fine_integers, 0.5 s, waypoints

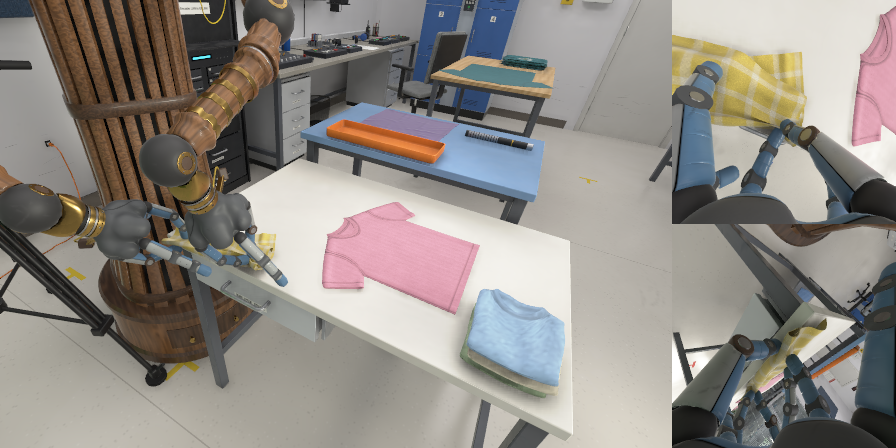R 479 -81 718, -13 76 -64, -10 63 77, 15, tips 0 -18 179, 144 0 159, 0 17 179, -146 0 158. L 629 23 737, -7 42 -91, -15 89 43, 0, tips 0 5 181, 115 0 177, 0 -12 180, -115 0 177. Base. Camera 1191 -205 1231, -63 53 -57, 61 79 6
47913,-8081,71833,2236,-27748,-12966,1538,0,-1754,17868,14425,-15,15921,-21,1744,17890,-14596,2,15759,62894,2263,73668,2499,-30235,-6751,0,0,545,18098,11540,1,17720,-14,-1180,17964,-11536,0,17682,0,0,0

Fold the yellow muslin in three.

48439,-7776,71839,2231,-27765,-12959,841,0,-1254,17868,14670,-15,15682,-21,1244,17890,-14632,2,15779,62918,2241,73674,2499,-30235,-6756,0,0,-2522,16000,11619,1,17687,-1,2753,14936,-11546,0,17674,17,-1,0
